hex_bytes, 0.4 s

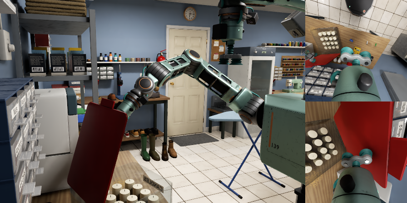R -142 230 783, -59 64 -50, -49 -77 -41, 40. L 197 16 617, 0 100 0, 36 0 -93, 40. Camera 583, 0 18 98, 100 0 0

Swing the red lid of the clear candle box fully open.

7F6B06A8A4D4806808000800800800800800800000
